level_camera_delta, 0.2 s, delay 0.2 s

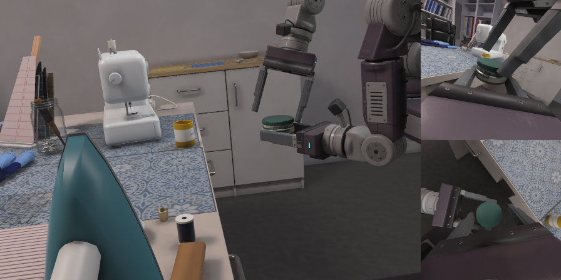R 135 210 960, -34 92 -20, -90 -25 36, 92. L 133 259 966, -69 0 73, 73 0 69, 72. Camera 333, -3 26 96, 100 10 0

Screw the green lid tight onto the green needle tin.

R498503499538407478500 L500500500500500500491
